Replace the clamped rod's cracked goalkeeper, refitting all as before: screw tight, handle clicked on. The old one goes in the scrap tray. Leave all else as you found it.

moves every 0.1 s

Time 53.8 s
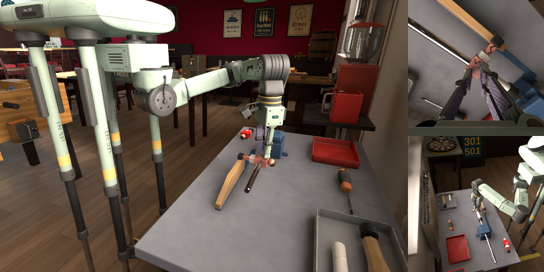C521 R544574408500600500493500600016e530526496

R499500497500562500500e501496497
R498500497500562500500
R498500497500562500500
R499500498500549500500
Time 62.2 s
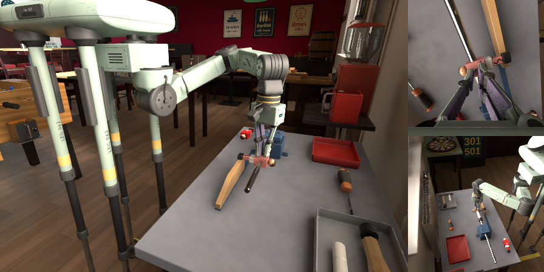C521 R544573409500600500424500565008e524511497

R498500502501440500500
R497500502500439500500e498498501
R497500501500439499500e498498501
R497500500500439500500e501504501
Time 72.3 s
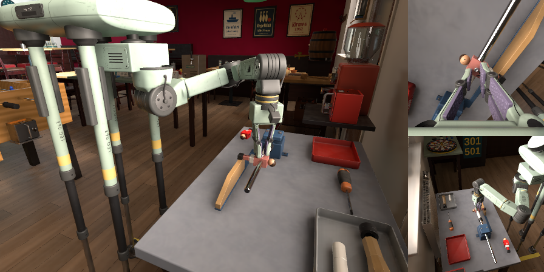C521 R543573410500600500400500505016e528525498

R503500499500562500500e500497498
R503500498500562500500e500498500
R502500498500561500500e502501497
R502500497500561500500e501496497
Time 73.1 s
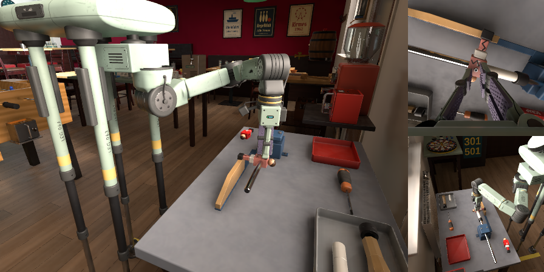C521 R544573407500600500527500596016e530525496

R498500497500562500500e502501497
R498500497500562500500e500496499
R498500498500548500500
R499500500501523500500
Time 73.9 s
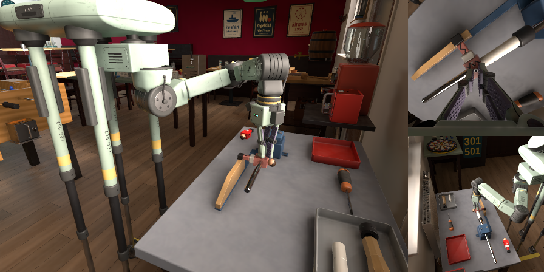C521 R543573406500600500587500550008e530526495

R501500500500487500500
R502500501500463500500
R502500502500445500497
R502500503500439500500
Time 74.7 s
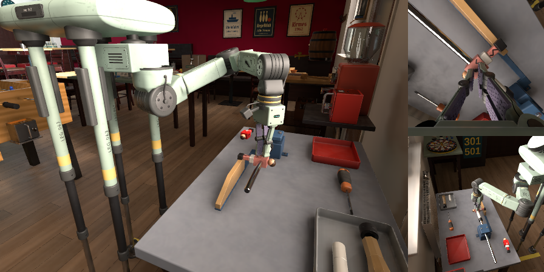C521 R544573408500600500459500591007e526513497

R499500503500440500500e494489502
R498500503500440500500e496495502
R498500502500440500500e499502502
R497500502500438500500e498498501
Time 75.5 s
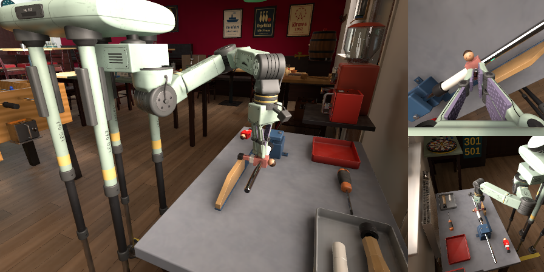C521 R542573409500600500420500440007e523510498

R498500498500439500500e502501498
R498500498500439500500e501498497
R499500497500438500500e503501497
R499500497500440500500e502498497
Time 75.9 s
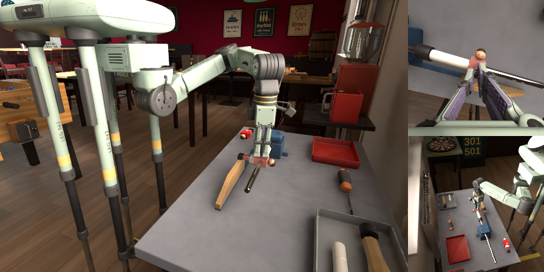C521 R541573408500600500496500400007e524510497

R500500497500438500500e503501497
R501500497500438500500e502499497
R502500498500439500500e503503498
R502500498500440500500e501498498
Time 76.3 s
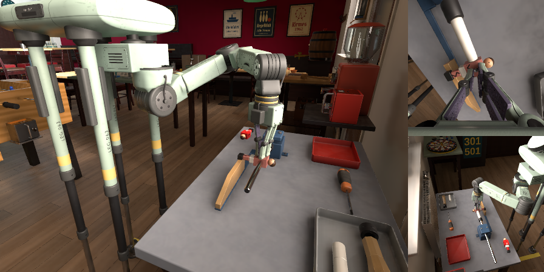C521 R542573407500600500576500435007e525510495

R502500499500452500500
R501500499500477499500
hold
R500500500
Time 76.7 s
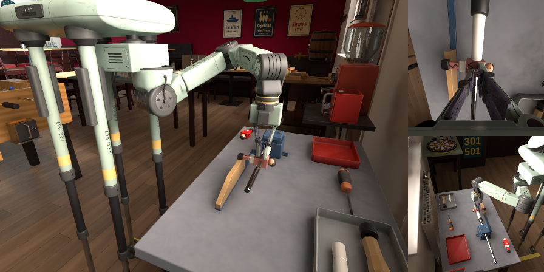C521 R542573406500600501593500462007e524507495

R500500500499500500500
hold
R500500500500500500500
R500500500500500500508
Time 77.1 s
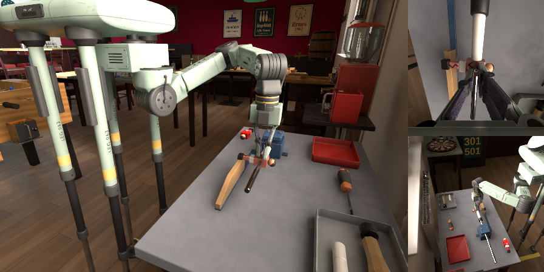C521 R542573406500600500593500462007e524507495

hold
hold
hold
R499500500500514500500
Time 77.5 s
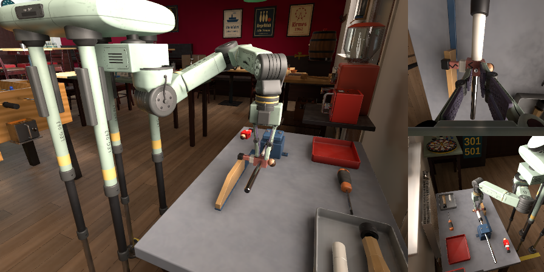C521 R542573406500600500592500460015e524507495

R498500501500537500500
R498500502501554500500e508524503
R498500503501561500500
R499500503500560500500
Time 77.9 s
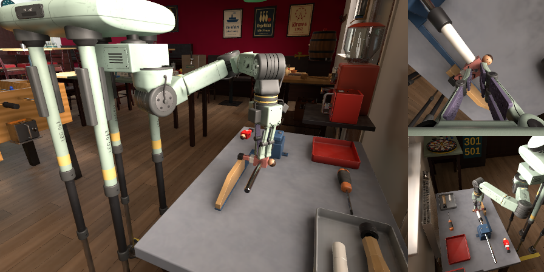C521 R541573407500600500537500407015e527516496

R499500503500561500500
R500500503501561500500
R501501503501562500500
R502501503500561500500e502513500
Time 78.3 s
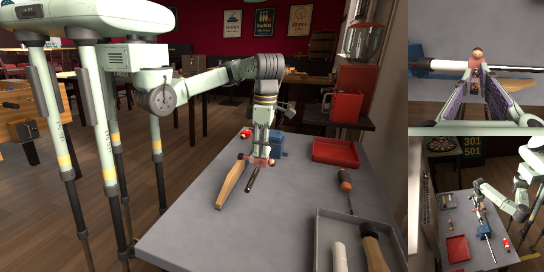C521 R541573409500600500451500413015e528524497

R502500503500561500500e499504502
R502500502501560500500e500501501
R503500501501560500500e499495500
R503500501500562500500
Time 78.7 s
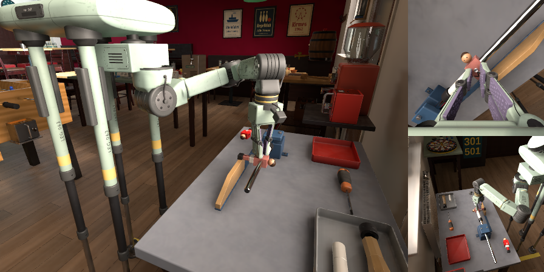C521 R543573409500600500401501483015e528525497

R503500500500562500500e499498501
R503500499500561500500e500497499
R503500499501562500500
R503500498501561500500e502500498
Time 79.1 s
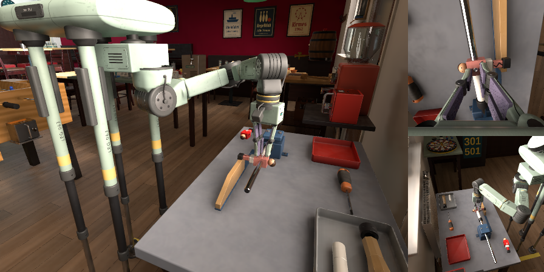C521 R544573409500600500426500567015e529526497

R502500497500562500500e502499496
R501500497500560500500e502502498
R501500497500562500500e501497497
R501500497501562500500
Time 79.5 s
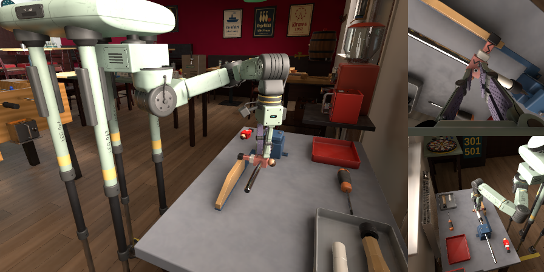C521 R544573408500600500505500600015e529525496

R499499497501562500500e503501496
R499500497500548500500e500494498
R500500498500524500500
R500500500500507500492
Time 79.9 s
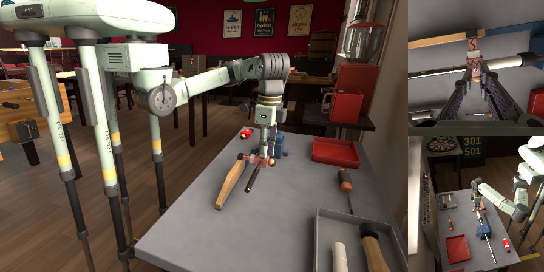C521 R544573407501600500557499582015e530524495

hold
hold
hold
R500500501500486500500
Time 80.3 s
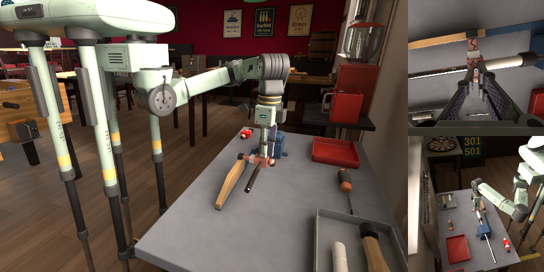C521 R544573407500600500555500583008e530524495

R501500502500463500497e494485504
R501500503500445500500
R500500504500440500500
R499500504500439500500
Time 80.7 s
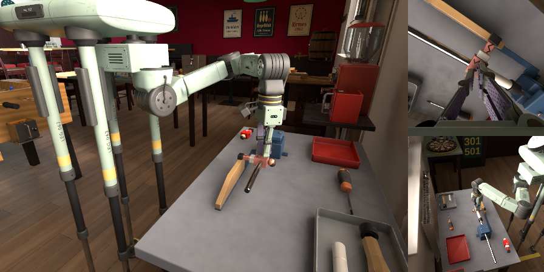C521 R544573408500600500480500598007e527517496

R499500504500440500500
R498500503500440500500
R498500503500438500500e496493501
R497500502500439500500e498498502
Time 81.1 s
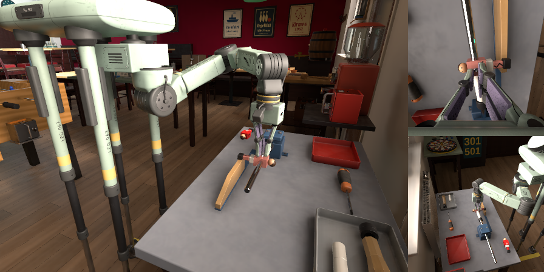C521 R544573409500600500411500546007e524510497

R497500501500439500500e500502502
R497500500500439500500e499498500
R497500500500440500500e500501500
R497500499500439500500e498495499
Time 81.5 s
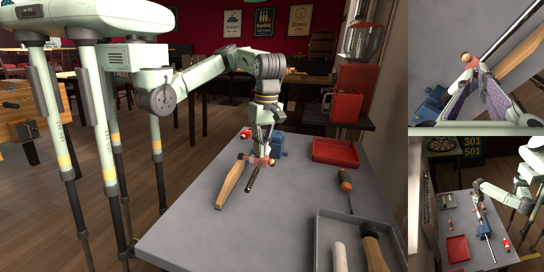C521 R542573409500600500408500461007e523510498

R497500498500438500500e501500499
R498500498500438500500e502501498
R499500497500439500500e503504499
R499500497500438499500e501498498
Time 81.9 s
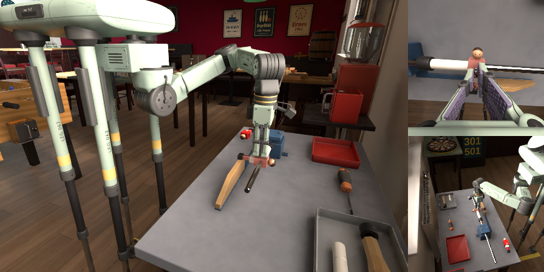C521 R541573408500600500474500403007e524510497

R500500497500438499500e502500498
R501500497500439500500e502499497
R501500497499439500500e503503497
R502500497500440500500e500494497
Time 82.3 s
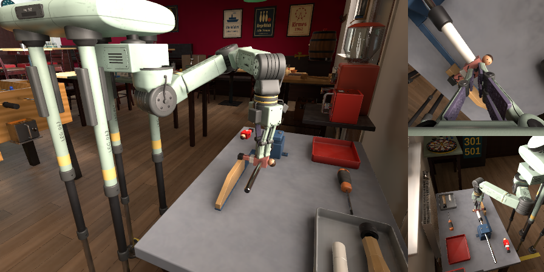C521 R541573407500600500559500419007e525510496

R503500498500438500500e502499497
R502499499500452500500e502502499
R501498500500476500500
R500497500
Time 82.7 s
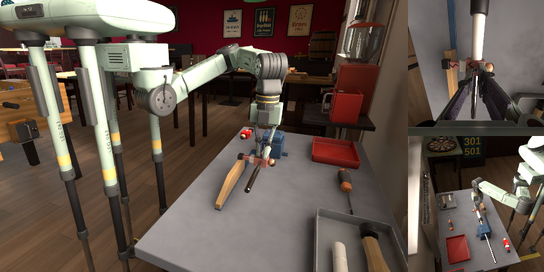C521 R542572406500600500593500462007e525509495

hold
R500500500500500500500
hold
hold
R500494500
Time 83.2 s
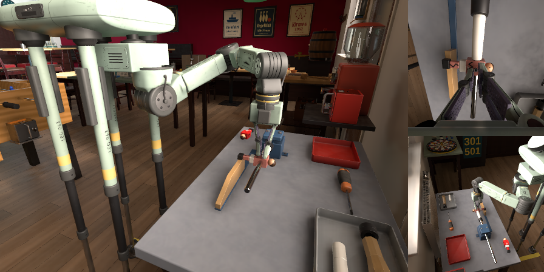C521 R542572406500600500593500462007e525509495

R501489498
R504487491500503499500
R508488482500506500500
R514491469500509500500
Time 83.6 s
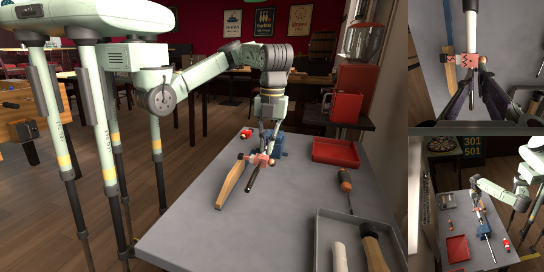C521 R545567401500600500590500457007e527507491

R519495459500512500500
R521498454500513500500
R523499452500514500500e524509452
R523500452500514499500
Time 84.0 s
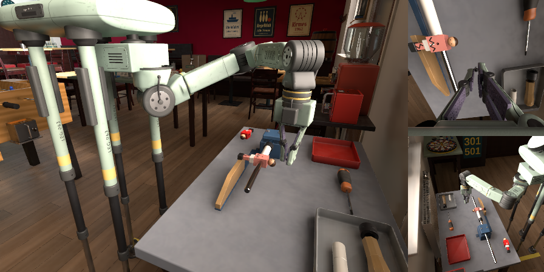C521 R554566381499600501580501440007e537508472

R522501452499514499500
R522500451499514499500
R523502452499514499500
R522508453500514499500
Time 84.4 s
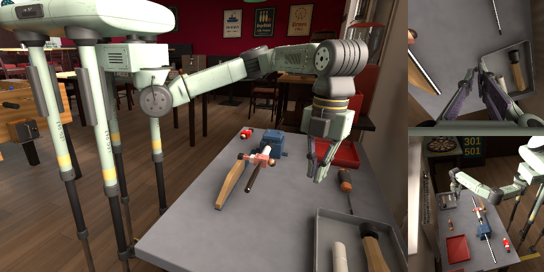C521 R563566361500600500566501425007e543512451

R521515456500513499500
R516525466499510499500
R511532478499506499500
R507530489499503499500
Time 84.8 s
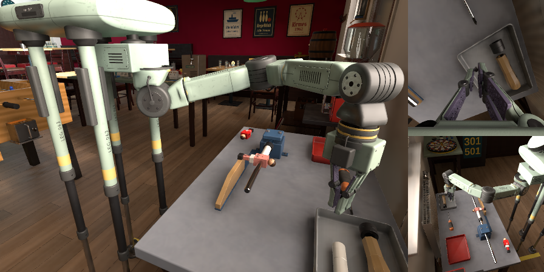C521 R569577348500600501556501417007e545518435

R503522496
R501511499
R500504500
R500500500500501500500
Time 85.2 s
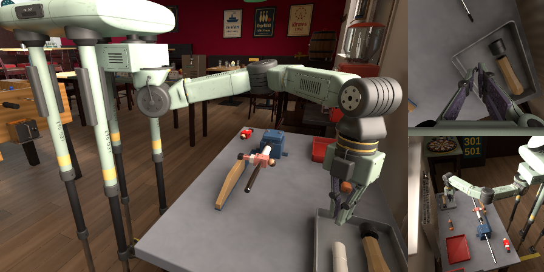C521 R569581348500600500556500417007e545521435

hold
R500500501500500500500
R500501501
R500507500
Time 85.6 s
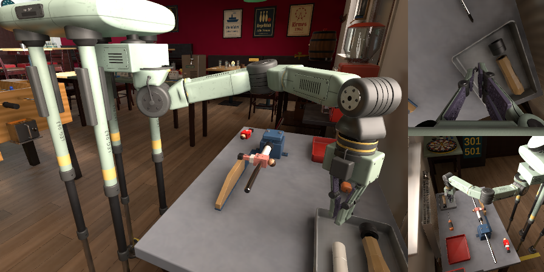C521 R569582348500600500556500417007e545521435

R500513500
R500517499
R500517499
R500512500
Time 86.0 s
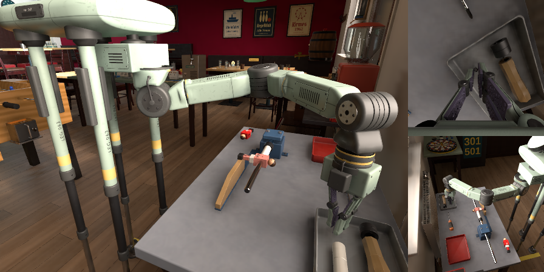C521 R569588348500600500556500417007e546524435

R500507501
hold
R500501500500500501508
hold
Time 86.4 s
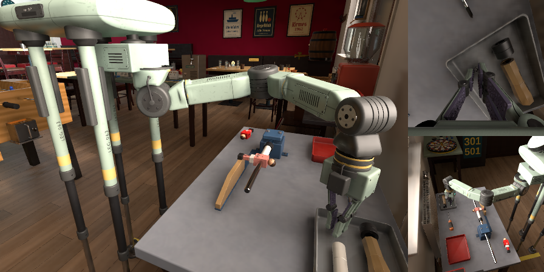C521 R569590348499600500556501417010e546525435

hold
hold
hold
hold
R500493500
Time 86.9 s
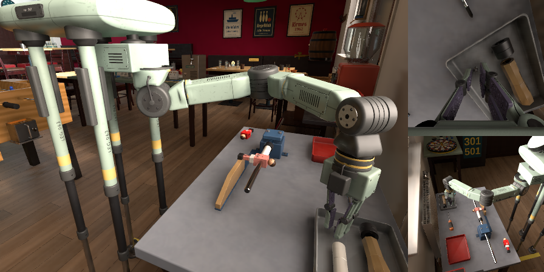C521 R569589348499600500556501417016e546525435

R500485500
R499474502500501499500
R496467506500503500531
R490461517500508500500
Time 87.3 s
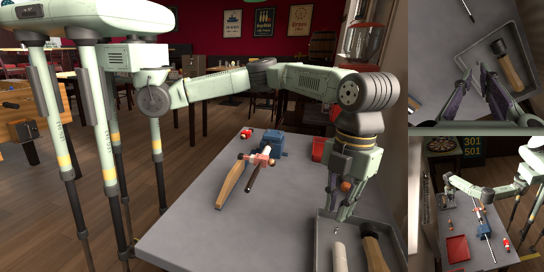C521 R568578350500600500553500415020e545520436

R483464529500513500500
R476474541500518500500e497489545
R472488548500521501500
R470497551500523501500
